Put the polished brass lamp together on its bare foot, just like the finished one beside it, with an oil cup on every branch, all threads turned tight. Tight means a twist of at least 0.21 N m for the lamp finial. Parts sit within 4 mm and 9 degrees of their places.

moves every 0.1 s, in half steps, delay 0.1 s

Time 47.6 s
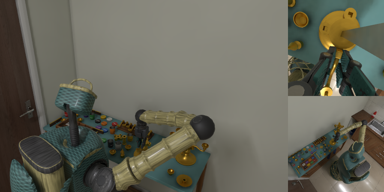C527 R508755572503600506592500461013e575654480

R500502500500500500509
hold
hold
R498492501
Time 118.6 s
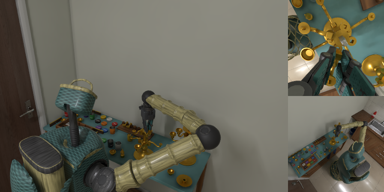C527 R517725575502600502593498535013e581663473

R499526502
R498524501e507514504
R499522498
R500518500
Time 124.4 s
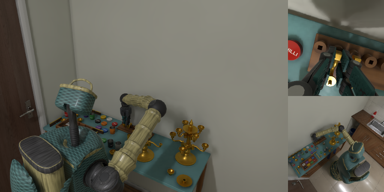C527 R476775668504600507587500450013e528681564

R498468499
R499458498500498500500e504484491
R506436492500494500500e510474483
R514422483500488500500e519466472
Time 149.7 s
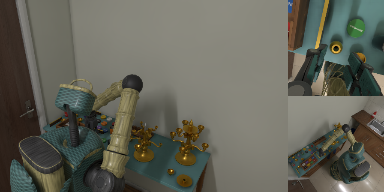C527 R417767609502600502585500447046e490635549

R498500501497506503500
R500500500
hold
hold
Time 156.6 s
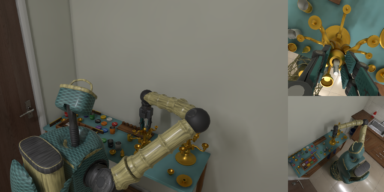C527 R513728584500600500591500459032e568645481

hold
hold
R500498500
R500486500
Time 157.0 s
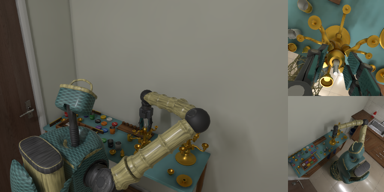C527 R513728584500600500591500459043e568645481

R500470500
R503442495e496490480
R509420489500498500500e497488470
R526424474500496500500e503492453
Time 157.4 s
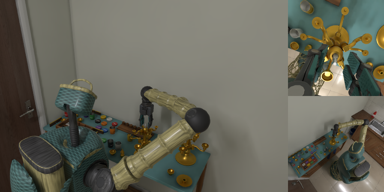C527 R514719584500600501591500459043e567644479

R541448457500496500490e513504438
R562478440500494500500e527522421
R576504426498490501500e536538408
R579528421498488501500e539552405
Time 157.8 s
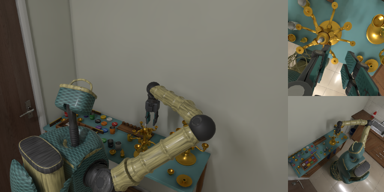C527 R524710573500600501593500463033e570645465

R577542421499488498500e537560406
R574554424499490498500e534564411
R572562427498490499500e532568416
R570572432498490499500e529570421
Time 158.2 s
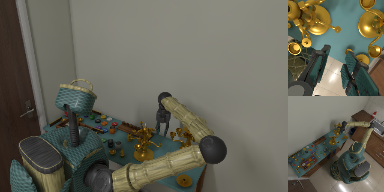C527 R541720556500600501596501471033e578657445

R564576435500490500500e522572425
R561582436500490500500e518574426
R561584436499488498500e513576432
R562584440498490499500e509574433
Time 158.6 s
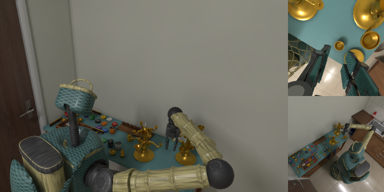C527 R555736542499600501598501478033e583673427

R560584441498490499500e506576429
R560580441499490498500
R558580441499490498500
R551572447499492498500
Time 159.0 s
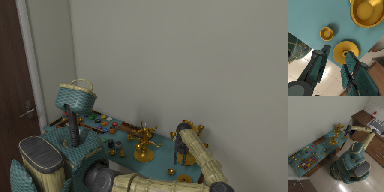C527 R568755529499600500599501486033e584690412

R541560457499492498500
R527540471
R516522483
R507508494499498498500
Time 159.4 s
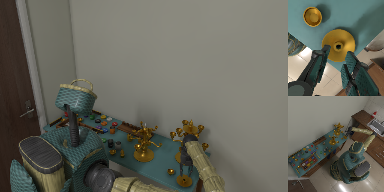C527 R576766521500600500600500491033e583701402

hold
R498500501
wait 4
R499498502
hold
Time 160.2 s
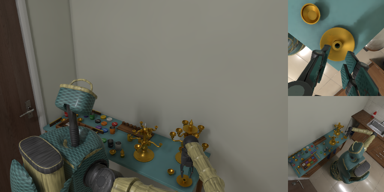C527 R576767520500600500600500492033e582702401

hold
hold
R499510504
R499524511
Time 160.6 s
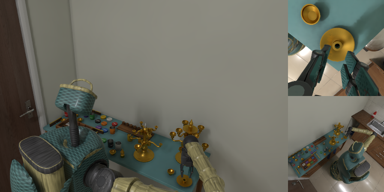C527 R576767521500600500600500492033e582702401

R501544516
R501556516e511506522
R500556513e510510520
R500546506e507510508
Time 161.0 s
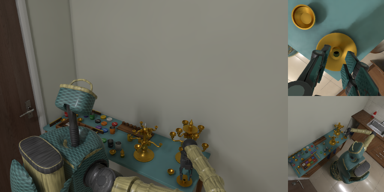C527 R576777524500600500600500492033e584702405

R499528502
R498512501
R498504501
R500502500500500500466
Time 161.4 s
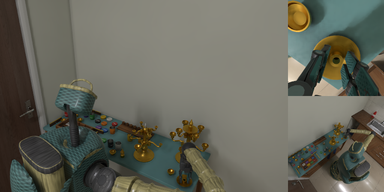C527 R577782524500600500600500492033e585703407

hold
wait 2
R498498501
R498494501
R498488501
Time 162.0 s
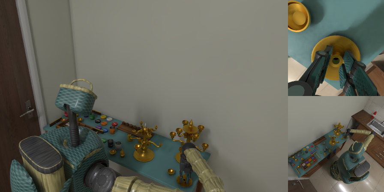C527 R577783524500600500600500492025e585703407

R500478500
R500468500
R498452501
R496436501
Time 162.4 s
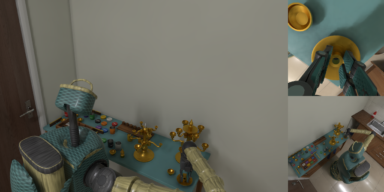C527 R577779524500600500600500492025e585702406

R495410504
R492392507e495472504
R477386513e497464511
R459388523498498501500e499452525
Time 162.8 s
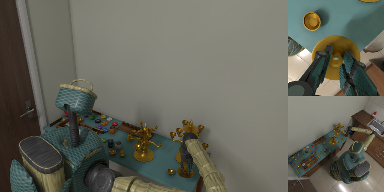C527 R576761524500600500600500491025e583698405

R441396532498494501500e499436538
R428404540500494500500e498430549
R422412546500494500500e498428557
R421420552500494500500
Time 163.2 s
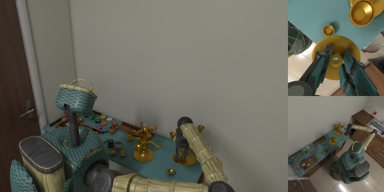C527 R565739530500600500600500494025e583685412

R422426562501494502500
R423430571501494502500
R426438580500494500500e486424596
R430446589500492500500e485432604
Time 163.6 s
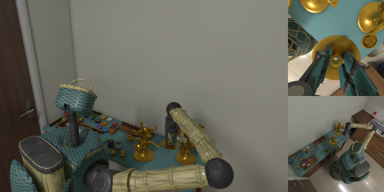C527 R549723543500600500600500499025e581668428

R434456596501492502500e480436610
R436462602501494502500e475442614
R441472605500494500500e474452616
R445480610500494500500e472460617
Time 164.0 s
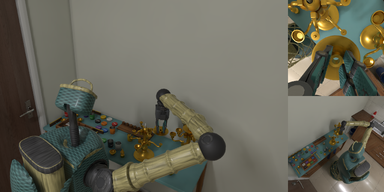C527 R535713563500600500600500503025e577654451

R448480613502494501500e467464616
R449482609502494501500e466472612
R453484595e468480597
R461488580502496499500e471488579
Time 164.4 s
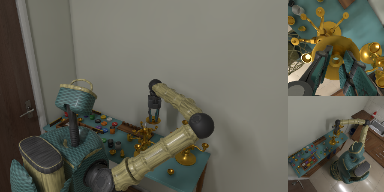C527 R524709586500600499600500508025e570646476

R473492556
R483494534
R492496515
hold
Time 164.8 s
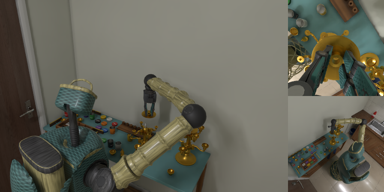C527 R518707599500600500600500510025e565644489

R501498502500498500500
hold
R498498501500500500500
R497498497
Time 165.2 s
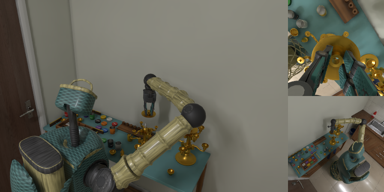C527 R518707599500600500599500511025e565644489

R495498483
R490498467
R482500447e511498459
R478502433e513500452
